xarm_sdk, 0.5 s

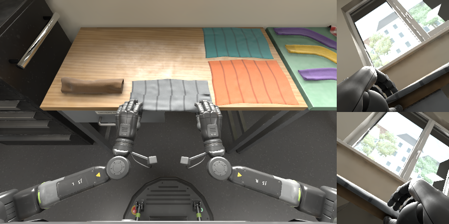R 431 -114 779, 87 14 -47, 48 0 88, 19, tips 15 30 124, 21 64 125, 4 64 126, -13 63 122, -28 65 109. L 433 111 780, 87 -14 -47, -48 0 -88, 21, tips 15 -28 124, 21 -64 125, 4 -65 125, -13 -63 122, -28 -66 109. Base. Head 0 52. Camera 130 0 1272, 51 0 -86, 0 -100 0
right.set_servo_cartesian([431.4, -113.7, 779.4, 118.4, -3.8, 97.2])
right.set_gripper_position(169)
right.move_thumb(15.3, 29.7, 124.2)
right.move_index(21.0, 63.8, 125.3)
right.move_middle(4.1, 63.6, 125.5)
right.move_ring(-12.5, 62.7, 121.9)
right.move_little(-28.0, 64.9, 109.1)
left.set_servo_cartesian([433.0, 111.3, 779.8, -118.4, -4.1, -97.3])
left.set_gripper_position(187)
left.move_thumb(15.4, -28.4, 124.2)
left.move_index(20.9, -63.8, 125.4)
left.move_middle(3.9, -65.1, 125.3)
left.move_ring(-12.6, -63.2, 121.8)
left.move_little(-27.7, -65.6, 109.2)
base.move(0.0, 0.0, 0.0)
head.move(0.0, 51.9)

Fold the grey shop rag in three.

right.set_servo_cartesian([428.7, -113.7, 785.1, 118.5, -3.8, 97.2])
right.set_gripper_position(21)
right.move_thumb(15.4, 37.1, 124.2)
right.move_index(21.1, 54.1, 125.4)
right.move_middle(4.1, 53.1, 125.6)
right.move_ring(-12.5, 52.5, 122.0)
right.move_little(-27.6, 55.6, 109.2)
left.set_servo_cartesian([430.3, 111.3, 785.9, -118.4, -4.1, -97.2])
left.set_gripper_position(27)
left.move_thumb(14.9, -36.8, 124.2)
left.move_index(21.0, -53.2, 125.6)
left.move_middle(3.9, -54.7, 125.3)
left.move_ring(-12.6, -53.1, 121.8)
left.move_little(-27.9, -55.9, 109.2)
head.move(-0.1, 51.9)
